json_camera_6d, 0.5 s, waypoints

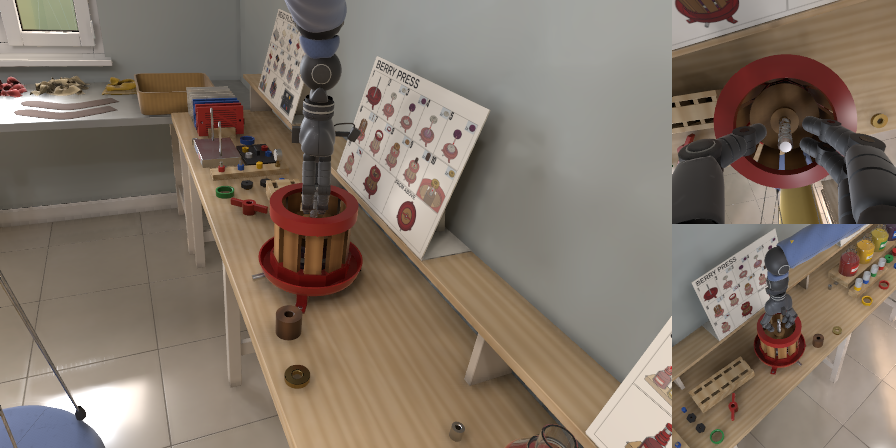R -47 -56 1010, -7 86 50, 8 51 -86, 45, tips 0 -35 177, 15 33 178, -15 33 178. Base. Camera 1452, 8 -86 -50
{"arm": {"position": [-0.047, -0.056, 1.010], "rotation": [0.994, 0.020, 0.108, 0.083, 0.506, -0.859], "gripper": 0.045, "thumb": [0.000, -0.035, 0.177], "index": [0.015, 0.033, 0.178], "middle": [-0.015, 0.033, 0.178]}, "base": [0.000, 0.000, 0.000]}

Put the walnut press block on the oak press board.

{"arm": {"position": [-0.046, -0.065, 1.006], "rotation": [0.994, 0.023, 0.109, 0.083, 0.503, -0.860], "gripper": 0.046, "thumb": [0.000, -0.035, 0.177], "index": [0.015, 0.033, 0.178], "middle": [-0.015, 0.034, 0.178]}, "base": [0.000, 0.000, 0.000]}
